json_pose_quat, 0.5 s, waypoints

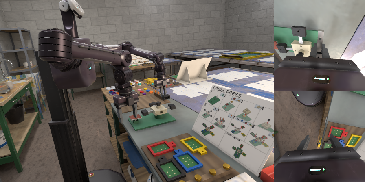R 353 -290 210, 0 0 -100, 82 58 0, 70. L 592 192 141, 6 -17 -98, 95 32 0, 15. Base. Camera 428 -1051 575, -3 96 -29, 100 0 -9
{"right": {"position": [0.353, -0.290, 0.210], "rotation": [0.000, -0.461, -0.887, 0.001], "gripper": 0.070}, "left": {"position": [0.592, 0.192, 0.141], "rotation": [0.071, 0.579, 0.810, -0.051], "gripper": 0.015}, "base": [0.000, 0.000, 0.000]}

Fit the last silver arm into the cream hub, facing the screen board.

{"right": {"position": [0.353, -0.291, 0.210]}, "left": {"position": [0.581, 0.025, 0.164], "rotation": [0.069, 0.586, 0.806, -0.050], "gripper": 0.007}}
